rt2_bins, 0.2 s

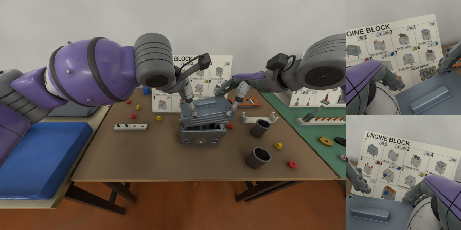R 492 -170 1018, 0 43 -90, 100 2 1, 93, tips 16 -8 124, 21 97 126, 8 102 124, -13 108 121. L 492 -64 1012, -2 -43 -90, -100 0 3, 89, tips 17 6 125, 21 -96 127, 4 -100 125, -13 -101 121. Base. Head 0 45. Camera 181 1 1265, 71 0 -71, 0 -100 0

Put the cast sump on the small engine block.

0 128 128 128 128 128 128 45 128 128 128 128 129 128 128 128 128 128 128 128 128 128 129 129 128 128 12 127 128 128 128 128 128 128 128 128 128 128 128 128 128 128 128 128
